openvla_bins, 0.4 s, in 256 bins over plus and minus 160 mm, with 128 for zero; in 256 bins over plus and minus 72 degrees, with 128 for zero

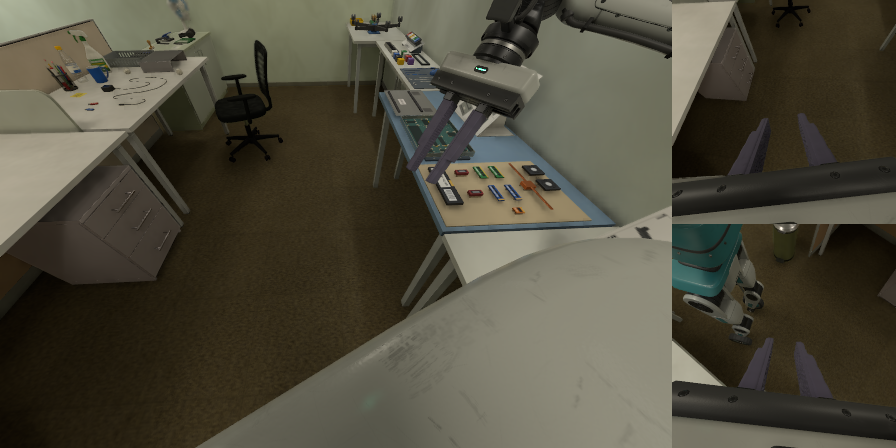R 156 -96 397, -41 78 47, -57 -62 54, 34. L -507 87 219, -19 0 98, 96 -22 18, 44. Base. Head -28 50. Camera 583, 0 -64 -77

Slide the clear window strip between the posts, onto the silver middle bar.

129 128 128 128 128 128 68 128 127 128 128 128 128 88 114 127 139 128 128
